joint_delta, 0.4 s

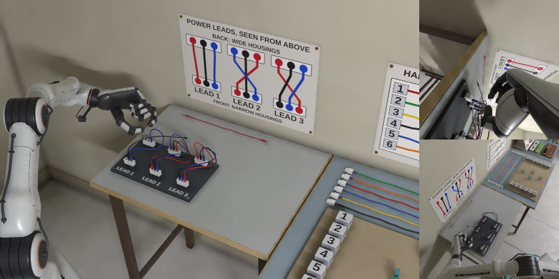R joints -51 49 72 -104 104 14, 632 306 871, 9 -91 -40, 100 9 2, 7, tips 24 46 155, 26 87 157, 9 61 103, -14 57 91, -30 55 83. Torso joints 380. Base. Camera -66 -1007 2030, 45 62 -64, 78 -62 -6

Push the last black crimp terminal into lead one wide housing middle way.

R537512366543577559499t500500500i500500500m500501502r500500503l501500502
